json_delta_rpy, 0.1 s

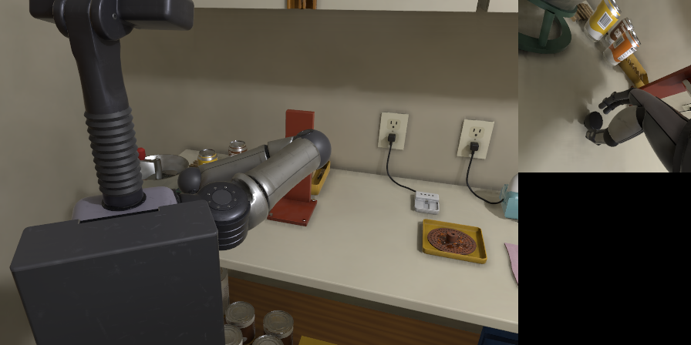R 410 -201 34, 0 0 -100, 72 -70 0, 40, tips 13 13 105, 20 65 106, 5 66 106, -9 34 55. Base. Camera -572 -48 671, 86 -25 -44, -28 -96 -2

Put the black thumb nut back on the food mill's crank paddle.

{"arm": {"position": {"x": 0.2, "y": -0.1, "z": -0.4}}}
